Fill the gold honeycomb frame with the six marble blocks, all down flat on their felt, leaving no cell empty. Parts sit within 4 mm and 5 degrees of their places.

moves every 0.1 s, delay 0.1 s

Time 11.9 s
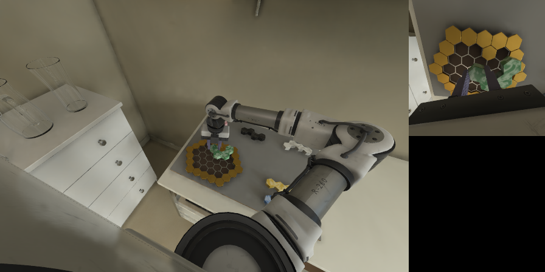C549 R511639356500600500598500480035e581564298

R468507504500521499500
R478509503500511500500
R488509501500505500500
R496505500
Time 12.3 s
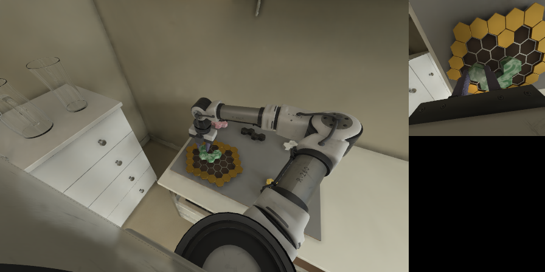C549 R500643358500600500589500455035e573565308

hold
hold
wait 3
R502500496
R503501492500500500500
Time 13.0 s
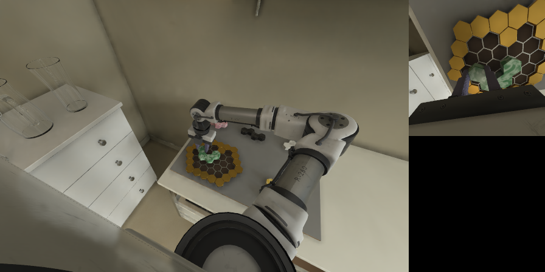C549 R499644358500600500589500454035e573566309

R503504492501500500500
R502507494
R501509497
R500509499
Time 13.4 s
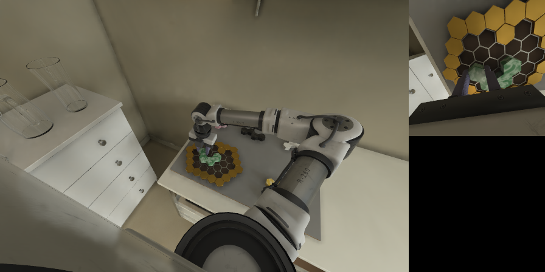C549 R500646355500600501589501454035e574566307

R500507500
R500504500
hold
hold
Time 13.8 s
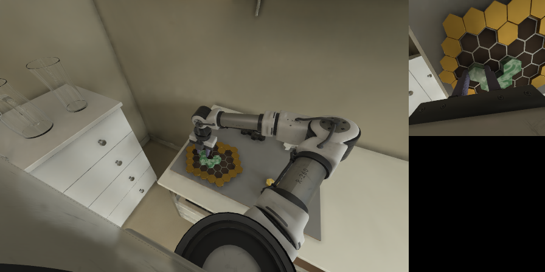C549 R500649355500600501589501455035e574568307

hold
R500501500500500500510
R500501500500500500507
hold
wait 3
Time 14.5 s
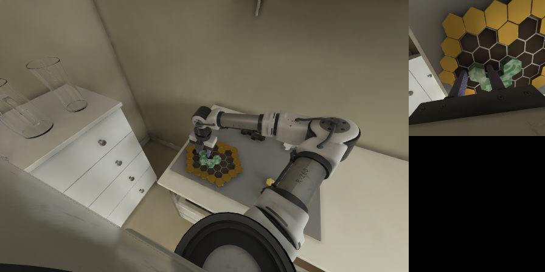C549 R500649355500600501589501455045e574568307

hold
hold
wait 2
R500491500
R501482502500500500540
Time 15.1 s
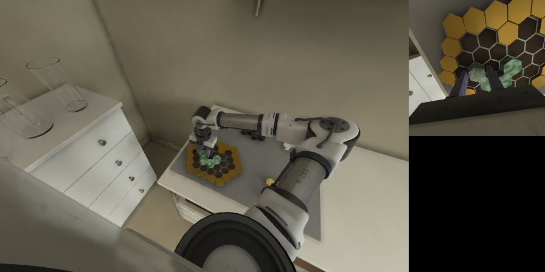C549 R500649355500600501589501454042e574568307

R505479510500501500540
R510482522500503500540
R516488536500506500540
R521493547500509500540
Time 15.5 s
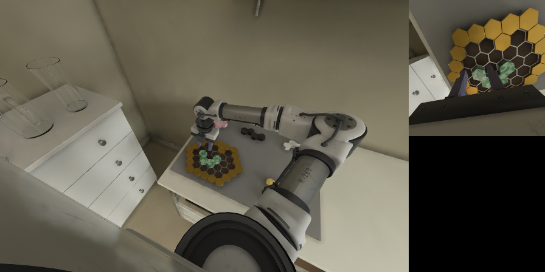C549 R503641361500600501588501452051e574564307

R523497553500511500527
R524500554499511500500
R524501554500511499500
R524501554500511499500
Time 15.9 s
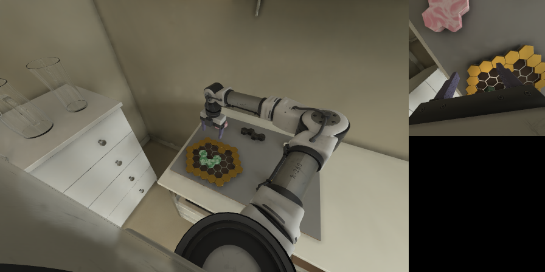C549 R513640382499600500580500439085e570566312

R524501554501511499500
R523503551500510499500
R519505543500508500500
R515506534501505500500
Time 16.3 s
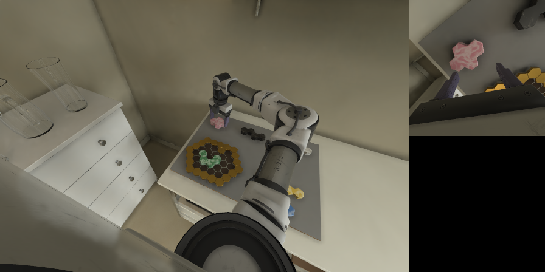C549 R523640403500600499570500428085e560570320

R510507522501503499500
R505507512
R502504505
R501502502
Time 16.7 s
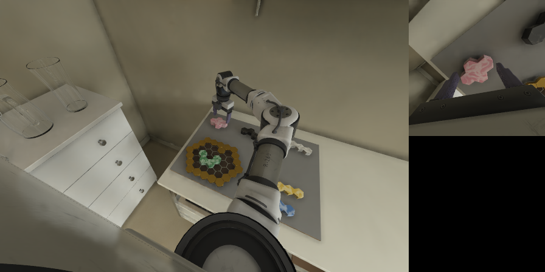C549 R527643411500600500567500426085e553573325

hold
hold
hold
R503500499
R505501499500501500500
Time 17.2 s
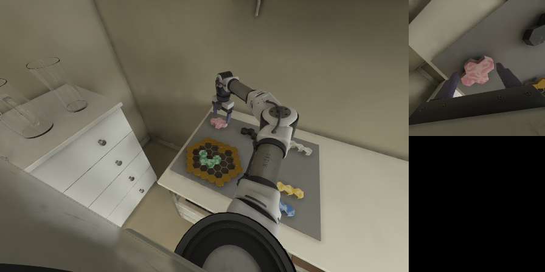C549 R527643411500600500567500426085e553574326

R504504499
R502507499500501500500
R501511499
R501513500
